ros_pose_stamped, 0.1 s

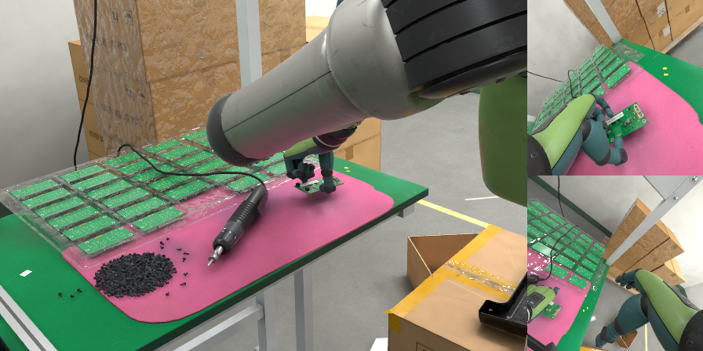R 615 -217 301, 0 0 -100, 100 0 0, 96, tips 15 -12 123, 21 106 124, 4 106 125, -13 107 122, -28 104 102. L 597 -87 26, 0 1 -100, -100 -3 0, 25, tips 16 -19 107, 16 -75 108, 6 -44 69, -10 -40 61, -21 -40 55. Camera -212 583 531, 75 -51 -41, -58 -81 -5
right_pose: {position: {x: 0.6150, y: -0.2166, z: 0.3007}, orientation: {x: -0.707, y: -0.707, z: 0.000, w: 0.000}}
right_gripper: {position: 0.0960}
right_thumb: {thumb_x: 0.0149, thumb_y: -0.0120, thumb_z: 0.1231}
right_index: {index_x: 0.0211, index_y: 0.1056, index_z: 0.1242}
right_middle: {middle_x: 0.0039, middle_y: 0.1063, middle_z: 0.1253}
right_ring: {ring_x: -0.0126, ring_y: 0.1067, ring_z: 0.1216}
right_little: {little_x: -0.0281, little_y: 0.1044, little_z: 0.1022}
left_pose: {position: {x: 0.5970, y: -0.0867, z: 0.0258}, orientation: {x: -0.717, y: 0.697, z: 0.002, w: 0.002}}
left_gripper: {position: 0.0249}
left_thumb: {thumb_x: 0.0165, thumb_y: -0.0195, thumb_z: 0.1072}
left_index: {index_x: 0.0163, index_y: -0.0749, index_z: 0.1076}
left_middle: {middle_x: 0.0062, middle_y: -0.0438, middle_z: 0.0685}
left_ring: {ring_x: -0.0096, ring_y: -0.0400, ring_z: 0.0607}
left_little: {little_x: -0.0207, little_y: -0.0396, little_z: 0.0551}

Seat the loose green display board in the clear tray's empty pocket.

right_pose: {position: {x: 0.6151, y: -0.2167, z: 0.3007}, orientation: {x: -0.707, y: -0.707, z: 0.000, w: 0.000}}
left_pose: {position: {x: 0.6055, y: -0.0750, z: 0.0618}, orientation: {x: -0.723, y: 0.691, z: 0.015, w: 0.008}}
left_gripper: {position: 0.0102}
left_thumb: {thumb_x: 0.0173, thumb_y: -0.0344, thumb_z: 0.1028}
left_index: {index_x: 0.0183, index_y: -0.0613, index_z: 0.1030}
left_middle: {middle_x: 0.0062, middle_y: -0.0438, middle_z: 0.0655}
left_ring: {ring_x: -0.0096, ring_y: -0.0400, ring_z: 0.0577}
left_little: {little_x: -0.0207, little_y: -0.0396, little_z: 0.0531}
